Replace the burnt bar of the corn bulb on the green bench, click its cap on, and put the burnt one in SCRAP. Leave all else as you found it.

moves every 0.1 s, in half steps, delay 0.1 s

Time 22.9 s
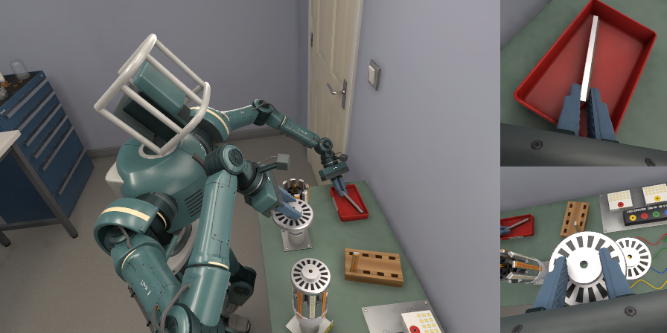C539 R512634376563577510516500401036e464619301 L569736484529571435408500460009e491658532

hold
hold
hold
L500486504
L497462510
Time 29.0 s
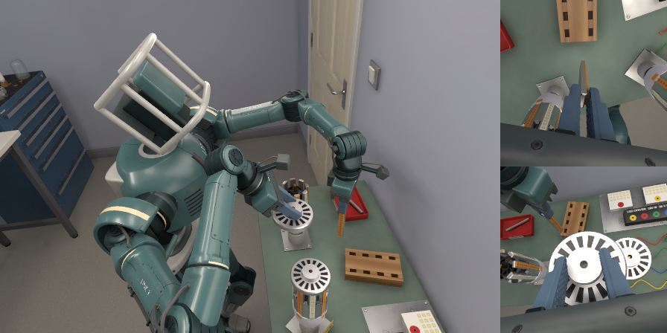C539 R512634376563577510516500401036e464619301 L545667405500600500450500413009e522622475

L442424545500542500500
L439426549500544500500e481454549
L435430551502546500500e473444553
L433432553502548500500e467440552
L429440554502552502500e465450554
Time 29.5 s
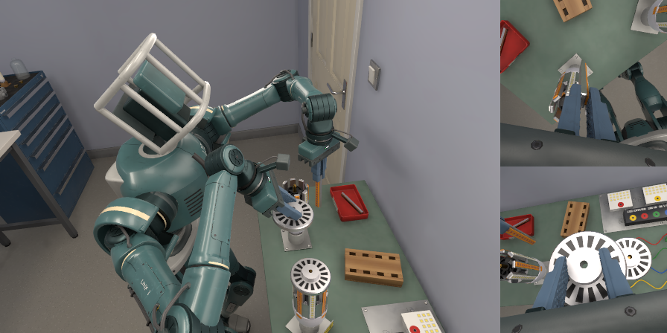C539 R512634376563577510516500401036e464619301 L529647418501600500421501439009e518611488

L427446556500554502500e463456558
L425454560500554502500e465472558
L425466560500554500500e471490555
L439498549500544500500e482508545
L458528534502532502500
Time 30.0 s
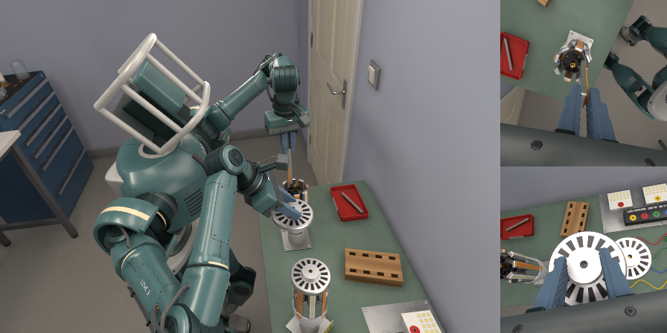C539 R512634376563577510516500401036e464619301 L510635433501600500402501482009e509602503

L477550517502518502500
L492560506
L498558500
L500550500
L500530500
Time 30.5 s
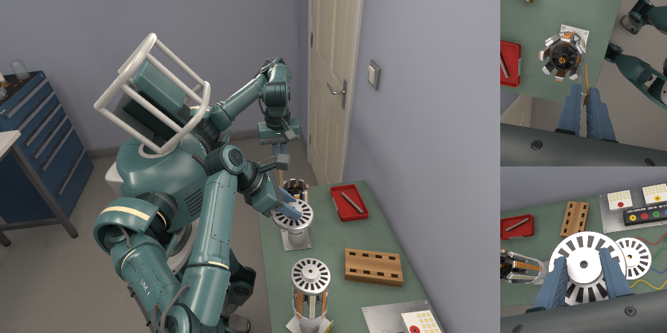C539 R512634376563577510516500401036e464619301 L506649436500600500400500493009e509608509

hold
hold
hold
L504518498498500500500
L506538498
L504544500
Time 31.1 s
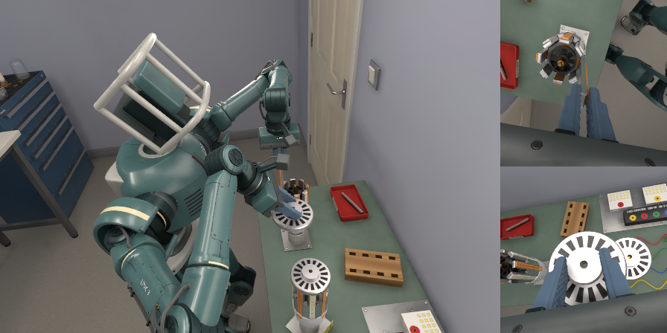C539 R512634376563577510516500401036e464619301 L506652436500600500400500493009e510611509

L502536500
L500532500
L500530500e500508504
L500540500e502512502
L500552500e504520504
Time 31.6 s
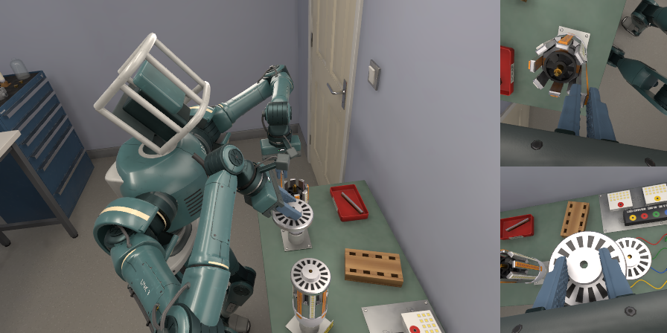C539 R512634376563577510516500401036e464619301 L506662436500600499400500493009e511615510

L500560500
L500558500
L500546500
L500532500
L500516500
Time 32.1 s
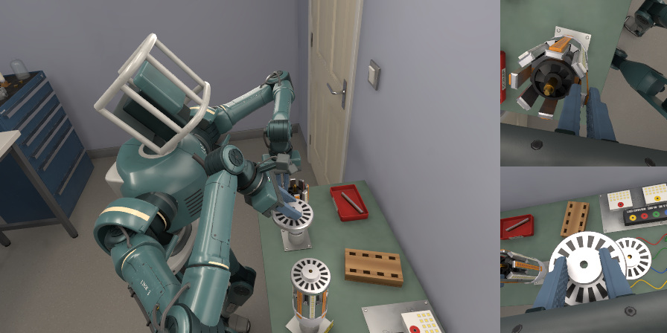C539 R512634376563577510516500401036e464619301 L506676436500600499400500493009e512621511

L500506500
hold
hold
hold
hold
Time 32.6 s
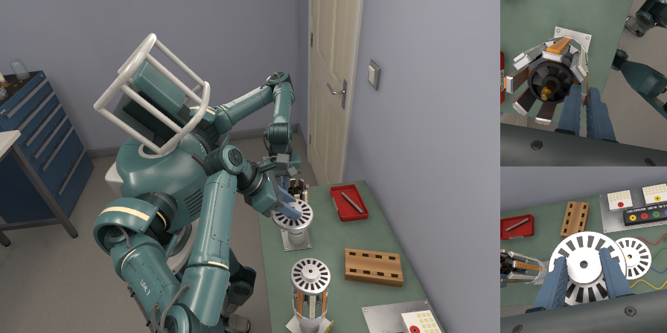C539 R512634376563577510516500401036e464619301 L506677436500600499400500493009e512622511

hold
hold
hold
hold
hold
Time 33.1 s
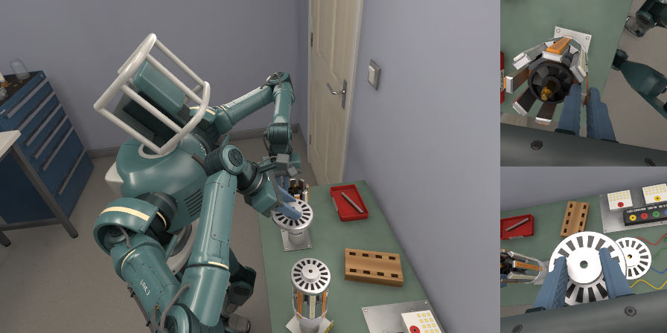C539 R512634376563577510516500401036e464619301 L506677436500600499400500493009e512622511

hold
hold
hold
hold
hold
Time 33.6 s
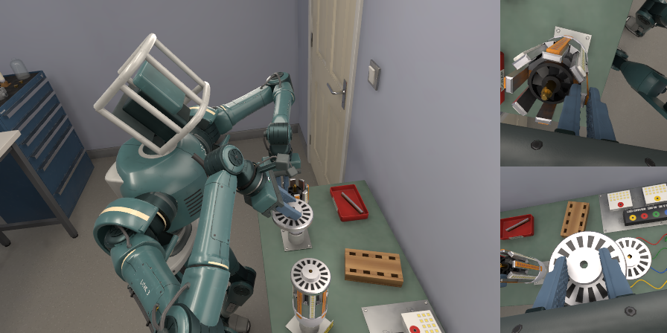C539 R512634376563577510516500401036e464619301 L506677436500600499400500493009e512622511

hold
hold
hold
L500506500500500500514
hold
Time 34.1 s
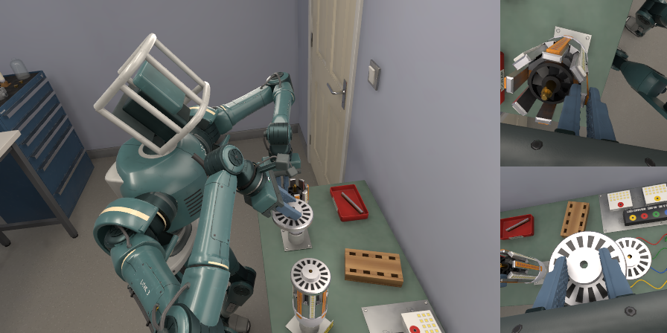C539 R512634376563577510516500401036e464619301 L506677436500600499400500493009e512622511

hold
hold
R500500508500498500500 L500490500
R503506528500494500500 L500466500
R507512554500488498500 L504442502498500500500
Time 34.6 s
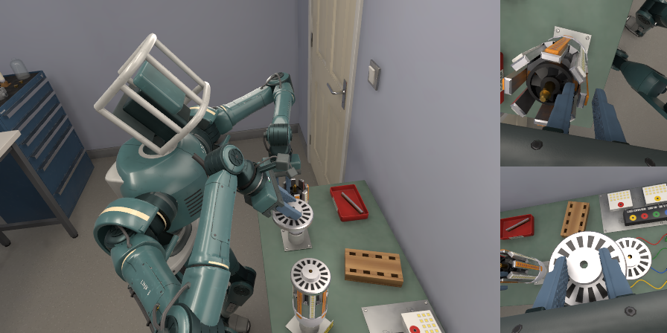C539 R512634377563577511516500401036e465619301 L506678436500600499400500494023e512622511

R510518579500482496500e544492542 L507426510496500498500
R511522595500480496500 L521424527490502493500
R511522603500478496500 L541444552483502485500
R511524607500476496500 L562470575475502481500
R511524607500476496500 L570486588471502478500e400544611
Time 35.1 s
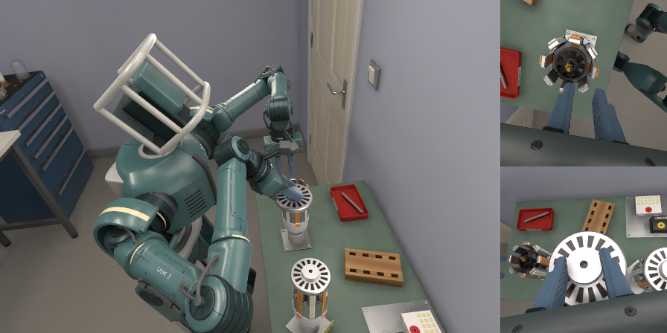C539 R514639397562576520531499405036e477618313 L511661441505600492400505494023e505619519

R509524607502476496500 L572490588471502476500
R509522605502476496500 L572492588471500476500
R509524601502478496500 L572492588471500478500
R509532589502480498500 L570492586471498480500
R506538572502484498500 L564492579473498481500
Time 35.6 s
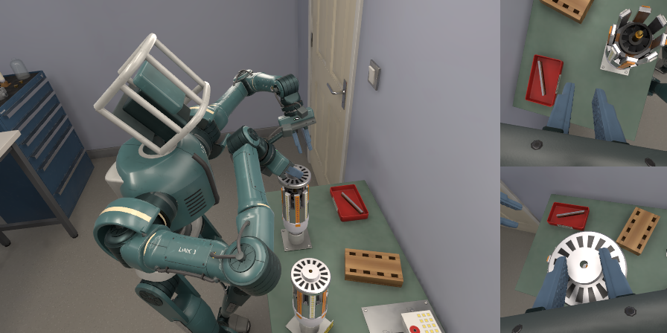C539 R517646425559574533550498414036e489620332 L529658464524591466403522491023e479631543

R504544548500490498500 L551492563479498485500
R503548528500494498500 L534494544485498489500
R501550512 L517498521
R500550506502498500500
R500546502
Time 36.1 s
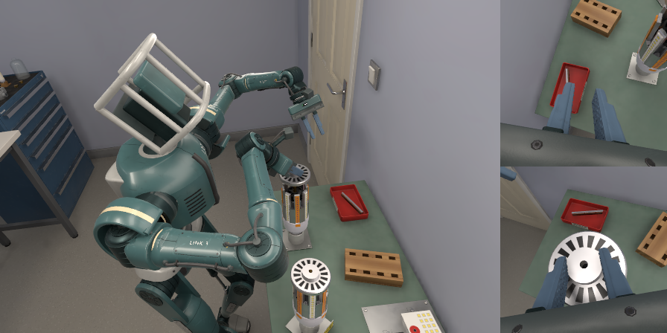C539 R518657437557573538558498418036e493627341 L541657478534580451406531485023e465635548

R500538500e500512498
R498520500e500506498
hold
hold
hold
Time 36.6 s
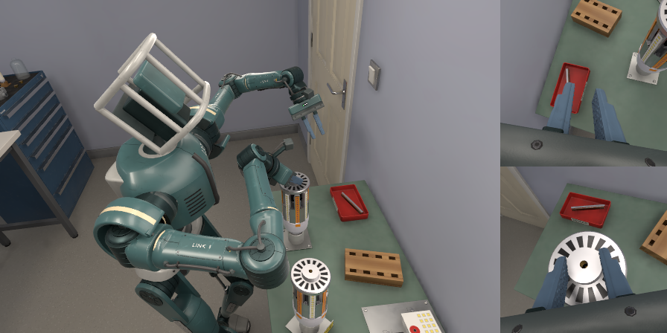C539 R518665437557573539558498419036e493631340 L541657478534580452406531485023e465635548

R502504498
R504510498
R502514498
R500516500
R500518500
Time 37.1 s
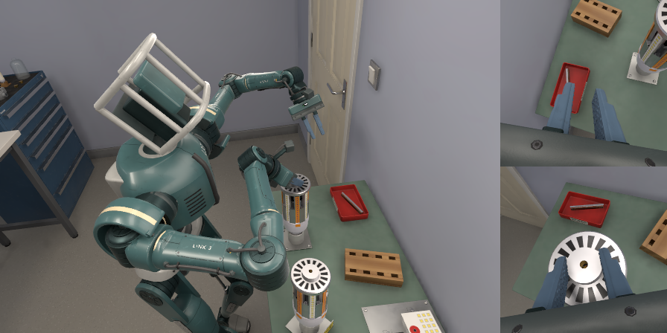C539 R518667437557573539558498419036e493632340 L541657478534581452406531485023e465635548

R500518500
R500518500
R500518500
R500524500
R500528500
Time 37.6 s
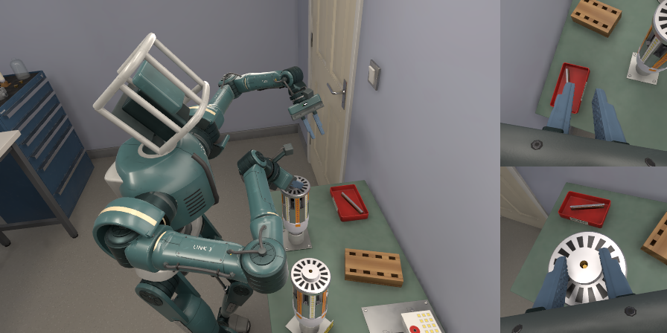C539 R518669437558571540558498419036e493634340 L540657478534581452406531485023e465635548

hold
hold
R502518498
R502510498
R502502498
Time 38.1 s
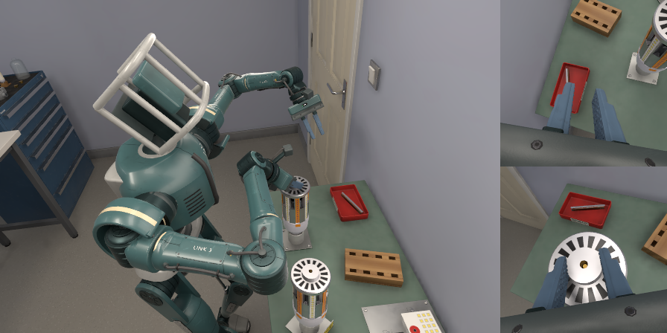C539 R518669437558571540559498419036e493634339 L540657478534581452406531485023e465635548

R502498498
R502496498
hold
hold
hold
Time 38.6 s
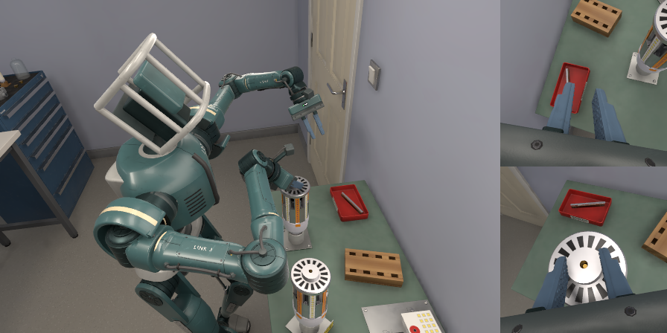C539 R518669437556573540559499419036e493634340 L541657478534581452406531485023e465635548

hold
hold
R502496498498502500524
hold
hold
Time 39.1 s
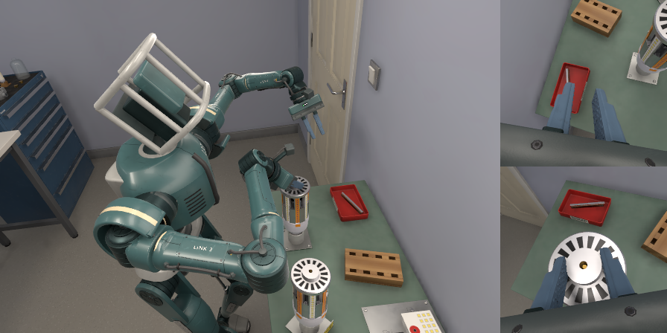C539 R519669437557573539558498419043e493634340 L541657478534581452406531485023e465635548

hold
hold
hold
R498496500
R494478498
R490458491
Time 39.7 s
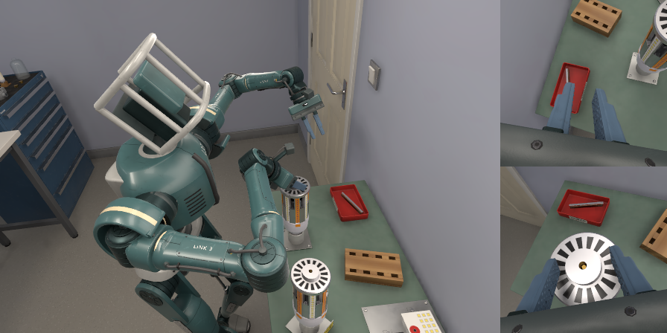C539 R518669437557573538558498419060e493633340 L541657478534581452406531485023e465635548

R489448473e489464471
R488446455
R487448437
R484452425
R484452419
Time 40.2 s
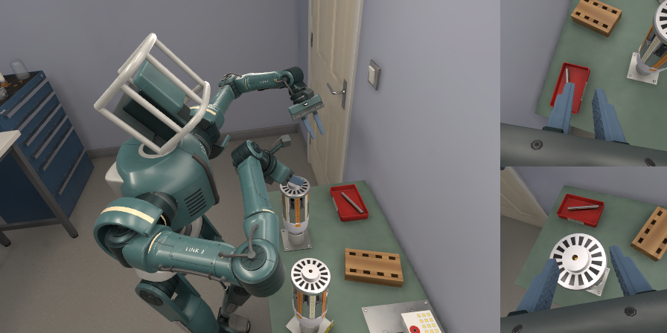C539 R515656428557573539558498419060e490626332 L541657478534581452406531485023e465635548

R486454423
R489464437
R492474456
R495486476
R498496492500500498500
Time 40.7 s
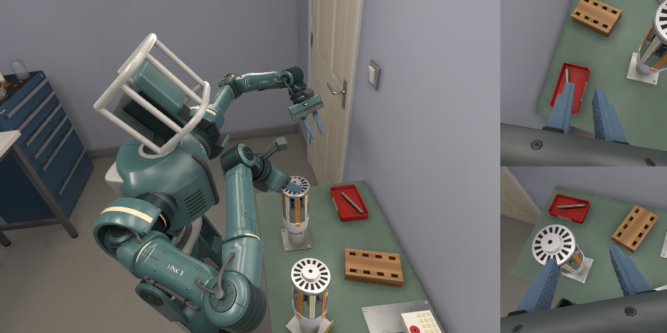C539 R512645411556573539558498419060e480623315 L541657478534581452406531485023e465635548

hold
hold
hold
hold
hold
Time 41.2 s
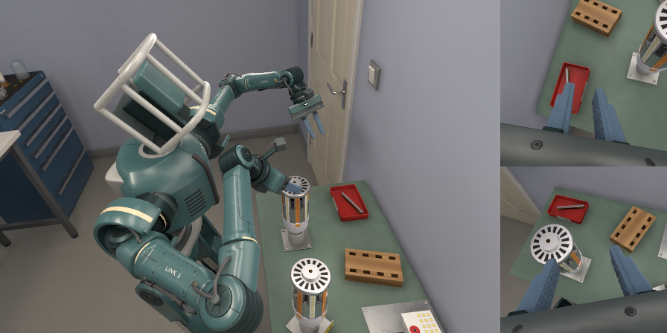C539 R512645410557572539558498419060e479623314 L541657478534581452406531485023e465635548

hold
hold
hold
hold
hold
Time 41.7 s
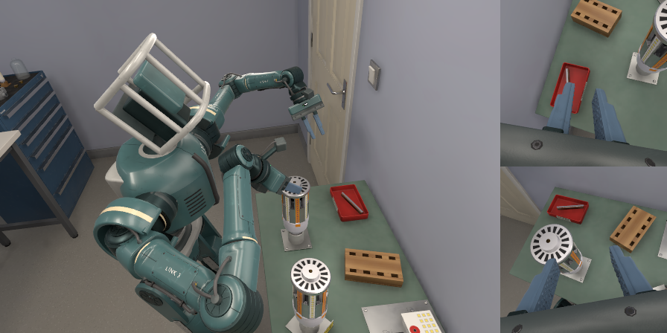C539 R512645410557572539558498419060e479623314 L541657478534581452406531485023e465635548

done
